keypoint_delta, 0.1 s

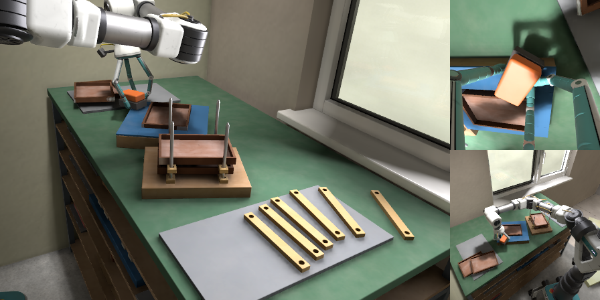R -251 433 1188, 21 97 -14, 54 1 84, 36, tips 0 -41 198, 4 15 194, -5 15 194. Base. Camera 1290, 4 44 90, 100 -8 0

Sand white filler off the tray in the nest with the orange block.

R513500506516499509502497482t500536491i491479493m505474494
